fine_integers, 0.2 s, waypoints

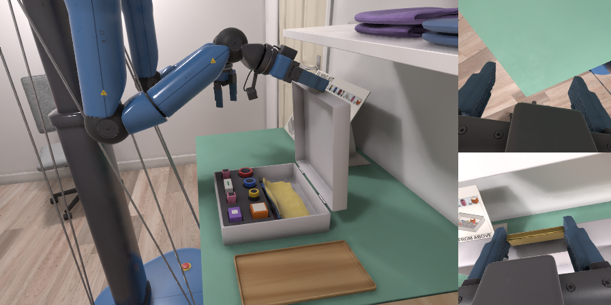R 511 -170 353, 90 -1 -44, 0 -100 0, 70. L 339 326 187, 0 0 -100, -64 -77 0, 94. Base. Camera 225 -867 517, 8 90 -43, 99 -12 -6
51128,-16998,35259,26595,-28,16627,7001,33883,32630,18714,29498,-10721,29,9400,0,0,0

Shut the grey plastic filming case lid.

48678,-16964,35054,26784,-93,16359,6705,33875,32602,18737,29502,-10722,32,9384,-2,-5,-2
